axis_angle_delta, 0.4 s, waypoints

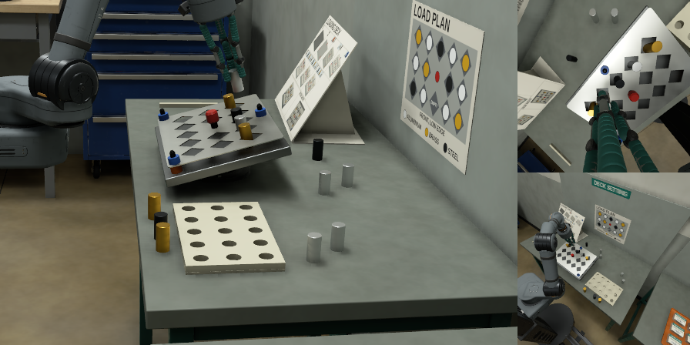R 526 109 1043, 33 4 -94, -10 -99 -8, 24. Base. Camera 224 -1792 1483, 18 93 -33, 98 -18 5

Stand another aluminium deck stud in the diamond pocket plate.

position: -0.5 2.0 -4.3; rotation: 0.36 -0.92 -0.15 0.6; gripper: 1.5
